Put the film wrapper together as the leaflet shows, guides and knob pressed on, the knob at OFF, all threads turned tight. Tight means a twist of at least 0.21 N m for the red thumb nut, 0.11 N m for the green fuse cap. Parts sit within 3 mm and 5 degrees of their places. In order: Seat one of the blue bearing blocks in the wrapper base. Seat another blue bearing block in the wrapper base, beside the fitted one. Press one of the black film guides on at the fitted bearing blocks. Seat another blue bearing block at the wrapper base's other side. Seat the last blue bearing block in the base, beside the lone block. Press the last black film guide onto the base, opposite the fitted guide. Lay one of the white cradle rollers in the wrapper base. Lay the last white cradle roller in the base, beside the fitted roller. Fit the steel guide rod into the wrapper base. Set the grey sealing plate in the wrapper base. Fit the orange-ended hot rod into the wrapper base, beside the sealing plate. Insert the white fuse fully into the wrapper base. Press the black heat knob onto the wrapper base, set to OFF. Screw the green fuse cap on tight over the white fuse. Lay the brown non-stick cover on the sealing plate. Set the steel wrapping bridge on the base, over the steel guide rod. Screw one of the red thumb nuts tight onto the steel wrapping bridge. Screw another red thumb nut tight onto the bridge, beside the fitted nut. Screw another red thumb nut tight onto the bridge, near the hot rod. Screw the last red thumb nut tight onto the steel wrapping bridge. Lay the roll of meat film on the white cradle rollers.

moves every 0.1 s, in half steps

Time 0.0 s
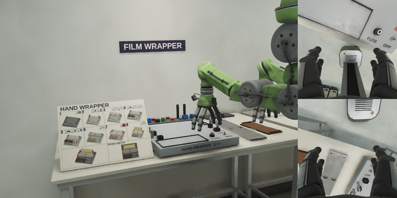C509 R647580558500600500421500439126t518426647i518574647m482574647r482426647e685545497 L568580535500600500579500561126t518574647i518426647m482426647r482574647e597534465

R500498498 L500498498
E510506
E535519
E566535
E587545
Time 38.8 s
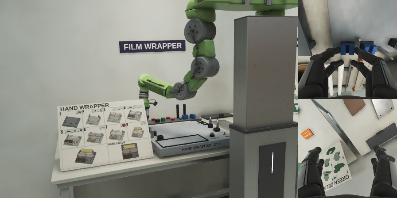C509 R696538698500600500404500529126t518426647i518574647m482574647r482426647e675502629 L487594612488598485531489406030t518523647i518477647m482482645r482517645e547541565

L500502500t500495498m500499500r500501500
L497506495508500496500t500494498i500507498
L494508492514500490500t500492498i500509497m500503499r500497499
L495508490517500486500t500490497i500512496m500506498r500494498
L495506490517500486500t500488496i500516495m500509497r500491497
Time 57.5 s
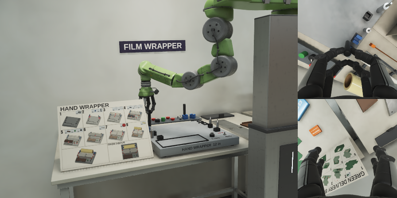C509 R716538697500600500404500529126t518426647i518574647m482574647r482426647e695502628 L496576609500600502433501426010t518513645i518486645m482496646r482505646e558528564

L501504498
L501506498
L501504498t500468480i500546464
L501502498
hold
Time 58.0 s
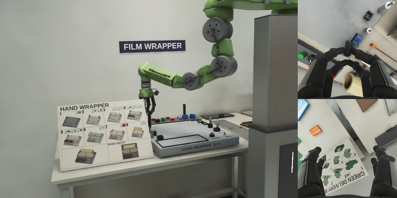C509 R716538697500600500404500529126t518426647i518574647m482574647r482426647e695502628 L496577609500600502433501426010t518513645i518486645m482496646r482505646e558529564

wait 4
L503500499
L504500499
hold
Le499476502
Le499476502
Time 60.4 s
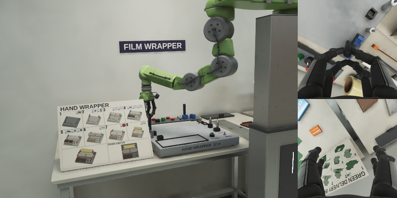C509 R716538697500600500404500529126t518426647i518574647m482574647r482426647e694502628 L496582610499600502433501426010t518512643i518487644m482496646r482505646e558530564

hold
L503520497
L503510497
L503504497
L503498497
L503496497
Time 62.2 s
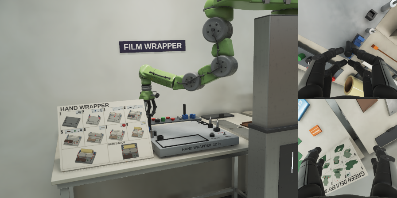C509 R716538697500600500404500529126t518426647i518574647m482574647r482426647e695502628 L497581610500600502433501426019t518518644i518483645m482492646r482509646e559529563

Lt500508502i500497502r500511501
Lt500502501
L501500498t500498501
L503504499t500496500
Lt500497500
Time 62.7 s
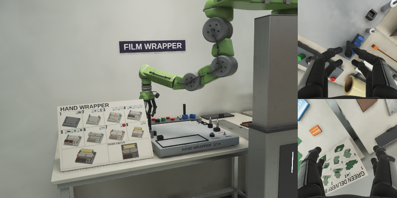C509 R716538697500600500404500529126t518426647i518574647m482574647r482426647e695502628 L497581610500600502433501426026t518522646i518480647m482480646r482520647e559530564

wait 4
L499500497
hold
hold
hold
L501484498
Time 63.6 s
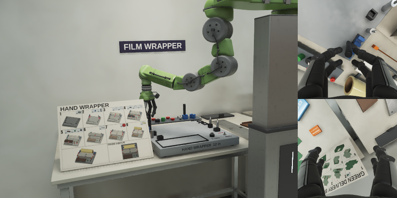C509 R716538697500600500404500529126t518426647i518574647m482574647r482426647e695502628 L497582610500600502433501426025t518521646i518480647m482480646r482520647e559530564

L501470498
L499464497
L501466498
L501478498
hold
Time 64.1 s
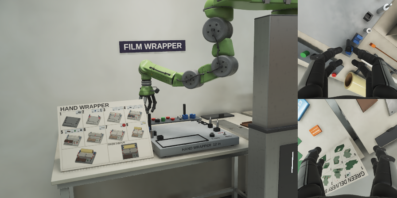C509 R716538697500600500404500529126t518426647i518574647m482574647r482426647e695502628 L497574610500600502433501426025t518521646i518480647m482480646r482520647e558527564

hold
hold
L502480501t500503500i500496500m500496500r500504500
L509464505
L534466524503498505500
L560482542505498510500
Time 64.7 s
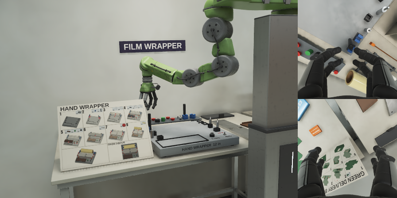C509 R716538697500600500404500529126t518426647i518574647m482574647r482426647e695502628 L500569612498600503434501425031t518523646i518477647m482476646r482523647e560525564

L578496557507498511500
L585506563509498511500
L587512564511496512500
L585512563511496510500
L583512562510496509500e532516498
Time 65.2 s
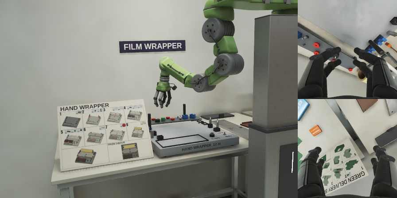C509 R716538697500600500404500529126t518426647i518574647m482574647r482426647e695502628 L521570629487599510436499423032t518524646i518476647m482476646r482524647e572532563

L583512562509498511500
L585512563511498512500
L585510563511496510500
L583510562511496510500
L582512564511498510500
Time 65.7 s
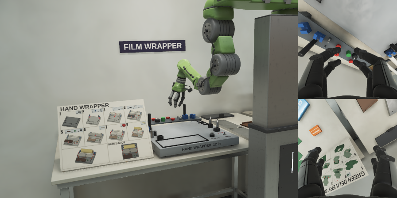C509 R716538697500600500404500529126t518426647i518574647m482574647r482426647e694502628 L544573647476595517438499421032t518524646i518476647m482476646r482524647e579536565

L582512564509498511500
L583510562509498511500
L583510562511498510500
L581514562511498510500
L569524552510498507500
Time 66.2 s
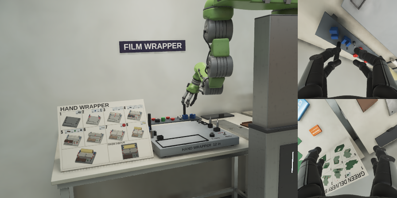C509 R716538697500600500404500529126t518426647i518574647m482574647r482426647e694502628 L566577665465590524441499420032t518524646i518476647m482476646r482524647e585537574

L553536538508498507500
L527542519
L507538504
L499522497
hold
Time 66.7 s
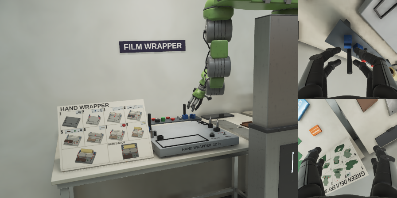C509 R716538697500600500404500529126t518426647i518574647m482574647r482426647e694502628 L574586671462588527441499419032t518524646i518476647m482476646r482524647e588539577

L497500497
hold
hold
hold
hold
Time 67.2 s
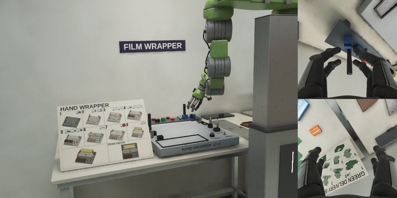C509 R716538697500600500404500529126t518426647i518574647m482574647r482426647e694502628 L573586671462588527441500419032t518524646i518476647m482476646r482524647e588539577

hold
hold
hold
L497498497
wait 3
L499510497
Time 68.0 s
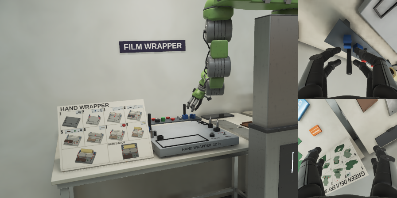C509 R716538697500600500404500529126t518426647i518574647m482574647r482426647e694502628 L573586671462588527441500419032t518524646i518476647m482476646r482524647e588539577

L499524496500498500500
L499530496
L499528497
L499526497
L499522497
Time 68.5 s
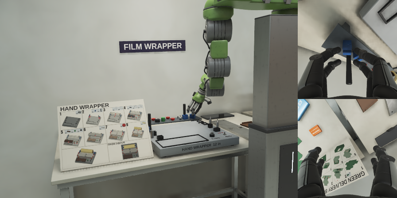C509 R716538697500600500404500529126t518426647i518574647m482574647r482426647e694502628 L573593671462588527442499419032t518524646i518476647m482476646r482524647e588541577

L499512497
hold
hold
hold
Lt500496500i500505500m500504500r500495500
hold
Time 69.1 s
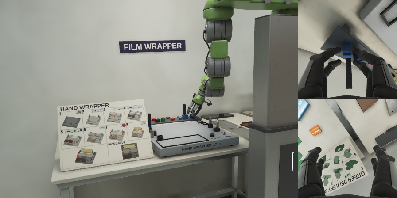C509 R716538697500600500404500529126t518426647i518574647m482574647r482426647e694502628 L573595671462588527442500419030t518523646i518476647m482476646r482523647e588541577

Lt500496500i500505500r500495500
Lt500496500i500505500m500504500r500495500
Lt500496500m500504500
Lt500501500i500501500m500504500
Lt500488495i500520492m500517493r500482492
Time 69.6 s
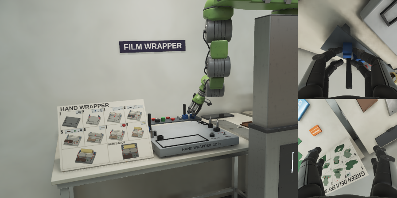C509 R716538697500600500404500529126t518426647i518574647m482574647r482426647e694502628 L573595671462588527442500419022t518519647i518481647m482482646r482516647e588541577

L499500497t500476488i500536480m500532483r500467481
L499496497t500472485i500539476m500534479r500465477
L499488497t500475488i500534481m500521488r500478487
L499478497t500476489i500533483m500519490r500480489
L499468497t500478490i500532484m500518491r500482491
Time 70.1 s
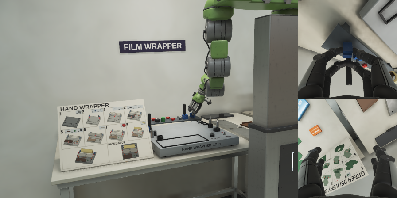C509 R716538697500600500404500529126t518426647i518574647m482574647r482426647e694502628 L573592671462588527442500419017t518517646i518484646m482494642r482504641e588541577

L499466497t500478491i500531485m500517492r500483491
L499468497t500479491i500530485m500516492r500484491
L499478497t500481492i500528487m500514493r500485492
Lt500483493i500525488m500512494r500488494
Lt500485494i500523490m500509496r500491496
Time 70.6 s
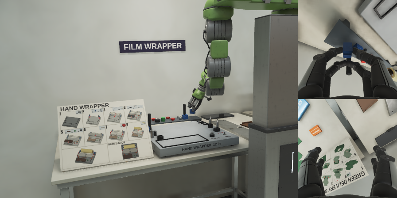C509 R716538697500600500404500529126t518426647i518574647m482574647r482426647e694502628 L573586671462588527442500419018t518517646i518483646m482493642r482504642e588539577

Li500521491m500508496r500492496
Lt500487495i500520492m500506497r500493497
L502496488501502498500t500488496i500518493m500505498r500495498
L504494474503508497500i500517494m500504498
L508494454505518497500t500489496i500516494r500496498
L513498433506528496500i500515495m500503499r500497499
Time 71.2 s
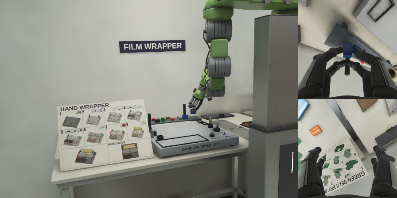C509 R716538698500600500404500529126t518426647i518574647m482574647r482426647e694502628 L574586668464589530439501421019t518518646i518483647m482492643r482505643e587541570

L516502417508532494500t500490496i500513495m500502499r500499499
L517504413510534495500t500491497m500501500
L517504415509534497500t500492497i500512496m500500501r500500499
Re499502502 L518504418511534497500r500499500e487494382
L518506418513534498500m500501500
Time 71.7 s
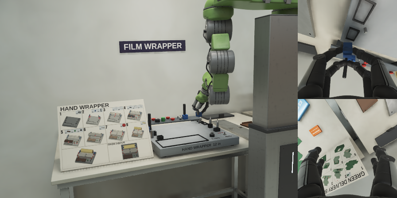C509 R716538697500600500404500529126t518426647i518574647m482574647r482426647e695502628 L579586647479587545418510444019t518518646i518483647m482491644r482506643e583545539

L519506416513532498500m500501499
L515506421513530500500i500511496r500501500
L513506435512524502500t500493497i500510496m500499499
L508512456508516501500m500499500
L504520480504508499500t500492497i500512496m500501500r500499500
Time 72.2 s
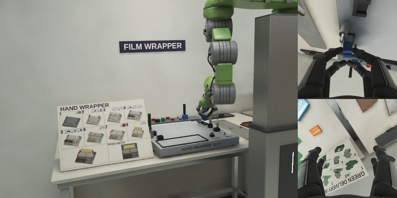C509 R716538697500600500404500529126t518426647i518574647m482574647r482426647e695502628 L584588627493580559406515469019t518518646i518483647m482491643r482507643e581540514

L500520494t500489496i500516494m500505498r500494498
Lt500485494i500521491m500510495r500490495
hold
Lt500486495i500520492m500508497r500492497
Li500519493m500507498r500494498
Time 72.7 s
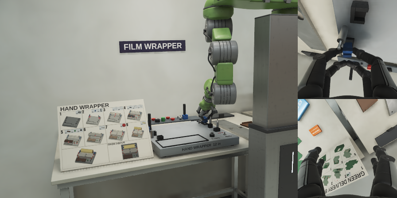C509 R716538698500600500404500529126t518426647i518574647m482574647r482426647e694502628 L584591627494580560406515470018t518517646i518483646m482492642r482504642e581540512

Lt500487496m500506498
Lt500488496i500518494m500505498r500495498
Lt500490497i500515495m500502499r500498499
Lt500492497i500512496m500499500r500501500
Lt500494498i500509497m500497501r500503501
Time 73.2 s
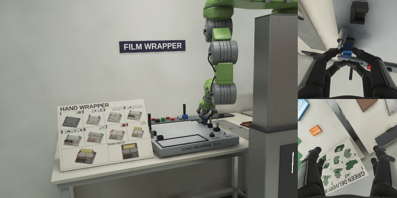C509 R716538697500600500404500529126t518426647i518574647m482574647r482426647e695502628 L584591627494580560406515470019t518518647i518482647m482491643r482505643e581540512

Lt500495499i500507498m500496502r500505502
Lt500496499i500506498m500495502r500506502
L499500497t500496499i500505499m500495502
L499504497502498501500t500497499i500504499
L499508497m500497501r500502501
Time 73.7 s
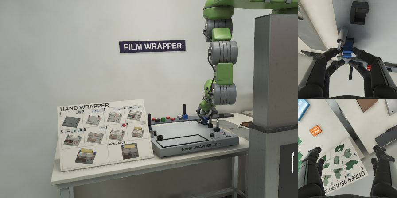C509 R716538697500600500404500529126t518426647i518574647m482574647r482426647e695502628 L584592627493580560406515470020t518518647i518482647m482486646r482511645e581540512

L499508497r500502501
L499506497m500499500r500501500
L499504496t500496498i500505498
L498502493m500501499
L497500491t500495498i500507497m500502499r500498499
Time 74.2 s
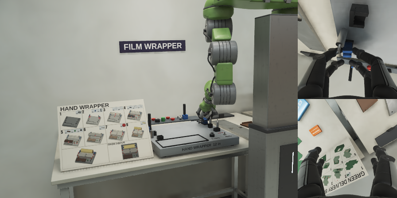C509 R716538697500600500404500529126t518426647i518574647m482574647r482426647e695502628 L584593626493580560406515470020t518518647i518482647m482485646r482512645e580540512

L496498492t500492498i500512496m500507498r500494498
L497500495t500488496i500518494m500512496r500488496
L497502497t500485494i500522491m500515494r500485494
L500504500495500503500t500488495i500519493m500508496r500492496
L501504503489500507500t500492497i500515495m500501499r500499499
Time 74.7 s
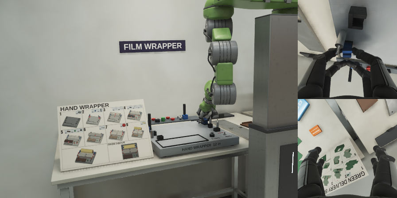C509 R716538697500600500404500529126t518426647i518574647m482574647r482426647e695502628 L584593626493580559406514469018t518516646i518482647m482493643r482505643e580540512

L503504505486500512500t500494498i500511497m500498501r500502501
L504502506483500513500t500496498i500509497m500496501r500504501
L504502506484500510500t500497499i500508498m500495502r500505502
L503504503490500505500i500507498m500495502r500505502
L500504500494500504500t500495499i500508498m500498501r500502501
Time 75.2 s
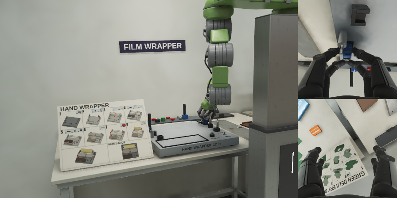C509 R716538698500600500404500529126t518426647i518574647m482574647r482426647e694502628 L585594627485586548405501468020t518518647i518482647m482487645r482510645e579542521

L499502497t500493498i500511496m500502499r500497499
Lm500504498
Lt501494498m500502499r500498499
Lt501495498i499509497
Li499508498m500498501r500502501
Lt500496499
Lt500498499i500504499m500499500r500501500
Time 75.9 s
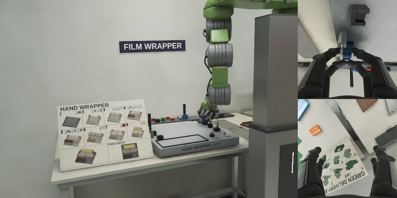C509 R716538697500600500404500529126t518426647i518574647m482574647r482426647e695502628 L585594627484587547405500468020t519517647i518482647m482489644r482509644e579542522

Lt500500501i500501500m500501499r500499499
Lt500501500i500499500m500500499r500500499
Lt500502500i500498500m500499500r500501500
Lt500502499m500497500r500503500
Lt500503500i500497500m500497501r500503501
Lt500503500i500497500m500493502r500509502
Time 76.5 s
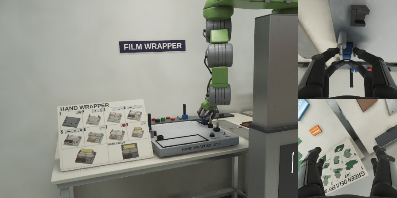C509 R716538697500600500404500529126t518426647i518574647m482574647r482426647e695502628 L585595627484587547405500468025t518520647i518479647m482487644r482510644e579542522

Li500498499m500493502r500510502
Lm500493502r500510502
Lm500495501
hold
L499498497
L499496497r500501500
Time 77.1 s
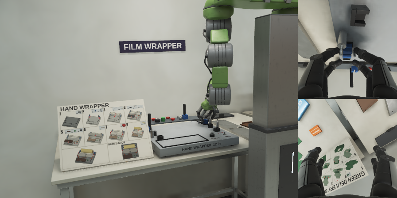C509 R716538697500600500404500529126t518426647i518574647m482574647r482426647e694502628 L585595627484587548405500468029t518523647i518477646m482478646r482521646e579542522

hold
hold
hold
L499486497m500499500e500512500
L499472497e502510501
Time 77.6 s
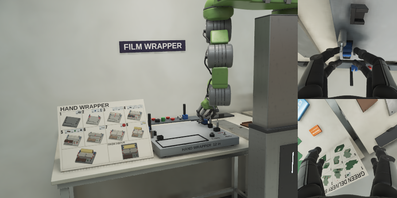C509 R716538697500600500404500529126t518426647i518574647m482574647r482426647e695502628 L585593627484586548405500468029t518523647i518477646m482478646r482522646e579543522

L501464498e501502503
L500464500
L499480497
L499492497
hold
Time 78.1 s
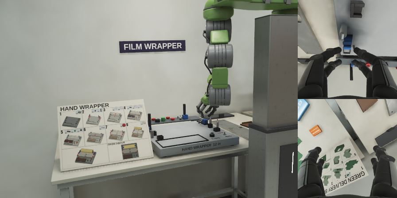C509 R716538697500600500404500529126t518426647i518574647m482574647r482426647e695502628 L585587627484587548405500468029t518523647i518477646m482477646r482522646e579543523

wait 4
L499502497
hold
hold
hold
L498478499500502500500t500506500i500495500m500494500r500506500
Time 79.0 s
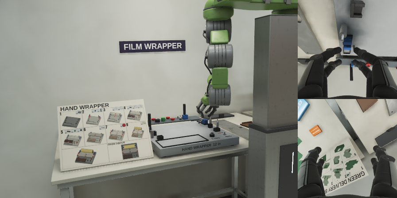C509 R716538697500600500404500529126t518426647i518574647m482574647r482426647e695502628 L585587627484587548405500468029t518523647i518477646m482477646r482522646e579543523

L498460499499506502500i500494500r500507500
L494462504496516507500
L490478511492526512500t500502500
L489490515489532515500
L489498513489534515500
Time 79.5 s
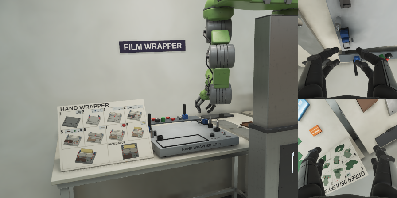C509 R716538697500600500404500529126t518426647i518574647m482574647r482426647e695502628 L584580630486588545401492485041t518529647i518471646m482472646r482529646e581542527

L489500513489534515500
L489500513489534515500
L489500513489534513500
L489502513489534513500
L487502513489534513500
